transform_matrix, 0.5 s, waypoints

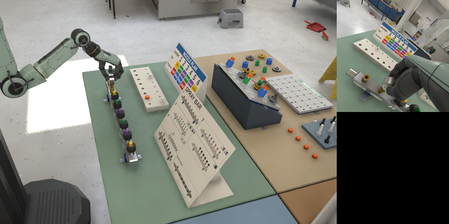R 501 160 166, -1 0 -100, 99 10 -1, 18, tips 19 36 148, 31 73 150, 9 73 150, -13 52 68. Base. Camera 455 -1191 977, 20 77 -61, 97 -23 3
matrix: -0.102 0.995 -0.011 0.501 0.995 0.102 -0.002 0.160 -0.001 -0.012 -1.000 0.166; gripper: 0.018; thumb: 0.019 0.036 0.148; index: 0.031 0.073 0.150; middle: 0.009 0.073 0.150; ring: -0.013 0.052 0.068
base: 0.000 0.000 0.000

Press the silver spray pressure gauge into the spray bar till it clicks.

matrix: -0.101 0.995 -0.009 0.501 0.995 0.101 -0.002 0.160 -0.001 -0.010 -1.000 0.161; gripper: 0.003; thumb: 0.023 0.070 0.136; index: 0.028 0.057 0.144; middle: 0.007 0.057 0.142
